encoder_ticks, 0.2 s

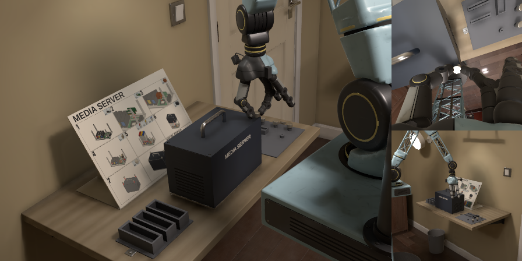R joints 20 24 -4 125 3 31 77, 537 -198 199, 0 0 -100, -22 -97 0, 14, tips 0 -19 175, 30 111 168, 0 18 177, -30 110 169. Torso joints 571. Base. Camera -271 776 796, 66 -59 -46, -70 -71 -8
2271,2322,2008,3471,2084,2400,2928,14,0,-19,175,30,111,168,0,18,177,-30,110,169,571,0,0,2048

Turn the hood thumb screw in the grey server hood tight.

2224,2324,1952,3472,2128,2402,3091,0,0,19,153,30,108,170,0,-36,139,-30,108,170,571,0,0,2048
